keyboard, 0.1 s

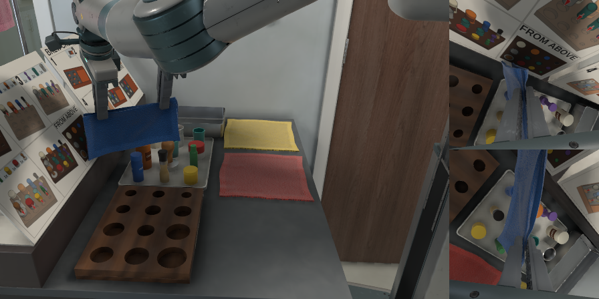R -158 340 930, -17 94 30, -49 -34 80, 7. L -297 339 853, -17 94 30, -49 -35 80, 8. Base. Camera 571, 1 46 89, 100 -1 0

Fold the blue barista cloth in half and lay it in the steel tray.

L> x1
